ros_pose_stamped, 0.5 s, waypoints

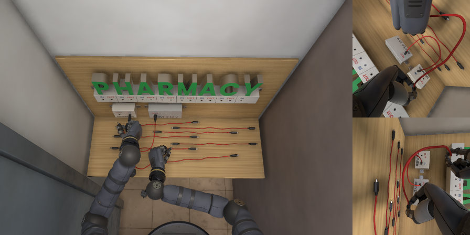R 526 70 96, 57 -54 -62, 76 64 14, 2, tips 13 34 124, 16 56 126, 7 45 63, -10 43 56, -22 42 51. L 585 246 223, 54 71 -45, -56 70 44, 2, tips 14 -34 124, 16 -56 126, 7 -45 63, -10 -43 56, -22 -42 51. Base. Camera 190 21 1287, 39 1 -92, 2 -100 0
right_pose: {position: {x: 0.5260, y: 0.0696, z: 0.0961}, orientation: {x: 0.407, y: 0.803, z: -0.124, w: 0.418}}
right_gripper: {position: 0.0017}
right_thumb: {thumb_x: 0.0132, thumb_y: 0.0336, thumb_z: 0.1240}
right_index: {index_x: 0.0161, index_y: 0.0557, index_z: 0.1261}
right_middle: {middle_x: 0.0067, middle_y: 0.0449, middle_z: 0.0628}
right_ring: {ring_x: -0.0102, ring_y: 0.0427, ring_z: 0.0557}
right_little: {little_x: -0.0218, little_y: 0.0417, little_z: 0.0506}
left_pose: {position: {x: 0.5848, y: 0.2457, z: 0.2231}, orientation: {x: -0.171, y: 0.833, z: 0.346, w: 0.396}}
left_gripper: {position: 0.0017}
left_thumb: {thumb_x: 0.0142, thumb_y: -0.0338, thumb_z: 0.1245}
left_index: {index_x: 0.0160, index_y: -0.0560, index_z: 0.1258}
left_middle: {middle_x: 0.0067, middle_y: -0.0450, middle_z: 0.0627}
left_ring: {ring_x: -0.0097, ring_y: -0.0427, ring_z: 0.0561}
left_little: {little_x: -0.0219, little_y: -0.0418, little_z: 0.0511}
base: {forward: 0.0000, left: 0.0000, turn_left: 0.000}

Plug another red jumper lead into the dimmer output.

right_pose: {position: {x: 0.5274, y: 0.0706, z: 0.0979}, orientation: {x: 0.405, y: 0.803, z: -0.122, w: 0.420}}
right_gripper: {position: 0.0000}
right_thumb: {thumb_x: 0.0143, thumb_y: 0.0427, thumb_z: 0.1213}
right_index: {index_x: 0.0177, index_y: 0.0454, index_z: 0.1225}
right_middle: {middle_x: 0.0067, middle_y: 0.0448, middle_z: 0.0631}
right_ring: {ring_x: -0.0103, ring_y: 0.0430, ring_z: 0.0554}
right_little: {little_x: -0.0214, little_y: 0.0417, little_z: 0.0506}
left_pose: {position: {x: 0.5854, y: 0.2450, z: 0.2247}, orientation: {x: -0.164, y: 0.837, z: 0.342, w: 0.395}}
left_gripper: {position: 0.0000}
left_thumb: {thumb_x: 0.0154, thumb_y: -0.0437, thumb_z: 0.1215}
left_index: {index_x: 0.0173, index_y: -0.0470, index_z: 0.1230}
left_middle: {middle_x: 0.0067, middle_y: -0.0450, middle_z: 0.0625}
left_ring: {ring_x: -0.0099, ring_y: -0.0421, ring_z: 0.0561}
left_little: {little_x: -0.0212, little_y: -0.0410, little_z: 0.0517}
